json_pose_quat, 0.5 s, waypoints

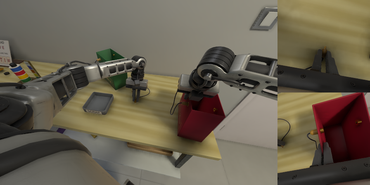R 477 46 158, 39 12 -91, 29 -96 0, 3. L 457 293 14, -29 -10 -95, -33 95 0, 11. Base. Head 33 44. Camera 109 45 474, 61 40 -69, 55 -84 0
{"right": {"position": [0.477, 0.046, 0.158], "rotation": [0.030, -0.967, -0.141, -0.208], "gripper": 0.003}, "left": {"position": [0.457, 0.293, 0.014], "rotation": [0.152, 0.163, -0.974, 0.026], "gripper": 0.011}, "base": [0.000, 0.000, 0.000], "head": [0.579, 0.760]}

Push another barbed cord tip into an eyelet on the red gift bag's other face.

{"right": {"position": [0.471, 0.045, 0.170], "rotation": [0.043, -0.958, -0.196, -0.205], "gripper": 0.000}, "left": {"position": [0.457, 0.292, 0.027], "rotation": [0.153, 0.164, -0.974, 0.025], "gripper": 0.000}, "head": [0.578, 0.758]}
